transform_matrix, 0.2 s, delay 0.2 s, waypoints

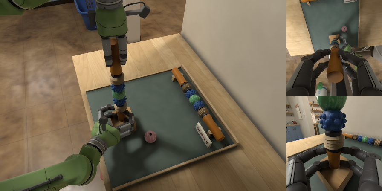R 643 6 88, 70 70 -14, 70 -71 0, 28, tips 18 -22 129, 18 22 129, -18 20 129, -18 -20 129. L 637 2 343, 0 1 -100, -16 -99 -1, 16, tips 18 16 147, 18 -17 146, -18 -16 147, -18 17 146. Base. Camera 541 -460 731, 23 61 -76, 94 -35 1
right matrix: 0.100 0.704 0.703 0.643 0.098 -0.710 0.697 0.006 0.990 -0.001 -0.141 0.088; gripper: 0.028; thumb: 0.018 -0.022 0.129; index: 0.018 0.022 0.129; middle: -0.018 0.020 0.129; ring: -0.018 -0.020 0.129
left matrix: 0.987 -0.159 -0.001 0.637 -0.159 -0.987 0.006 0.002 -0.001 -0.006 -1.000 0.343; gripper: 0.016; thumb: 0.018 0.016 0.147; index: 0.018 -0.017 0.146; middle: -0.018 -0.016 0.147; ring: -0.018 0.017 0.146
base: 0.000 0.000 0.000

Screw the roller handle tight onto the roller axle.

right matrix: 0.100 0.704 0.703 0.643 0.099 -0.710 0.697 0.005 0.990 0.000 -0.140 0.089; gripper: 0.013; thumb: 0.018 -0.015 0.125; index: 0.018 0.007 0.122; middle: -0.018 0.011 0.126; ring: -0.018 -0.008 0.122
left matrix: 0.987 -0.163 -0.001 0.636 -0.163 -0.987 0.005 0.001 -0.002 -0.004 -1.000 0.344; gripper: 0.001; thumb: 0.018 0.008 0.147; index: 0.018 -0.008 0.146; middle: -0.018 -0.009 0.147; ring: -0.018 0.013 0.146
base: 0.001 0.000 0.000
